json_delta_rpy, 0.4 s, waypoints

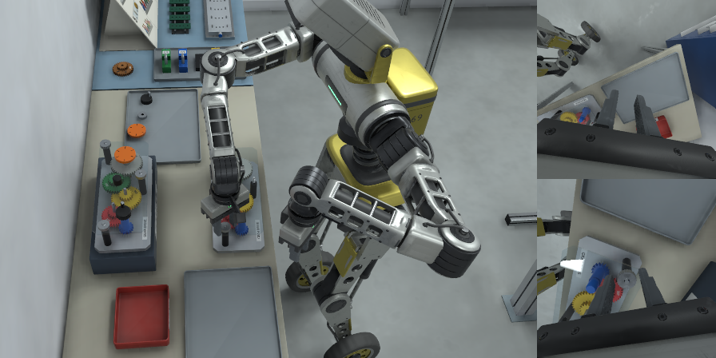R 418 88 943, 0 0 -100, 95 31 0, 38. L 333 325 1122, 0 0 -100, 80 59 1, 26. Base. Camera 726 1016 2261, -27 -60 -76, -93 36 5

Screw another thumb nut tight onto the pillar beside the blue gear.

{"right": {"position": {"x": 0.0, "y": 0.0, "z": 0.1}, "rotation": {"roll": 0.0, "pitch": 0.0, "yaw": 51.1}}, "left": {"position": {"x": 0.2, "y": 0.3, "z": -0.2}}, "base": {"forward": -0.1, "left": 0.0, "turn_left": 0.0}}
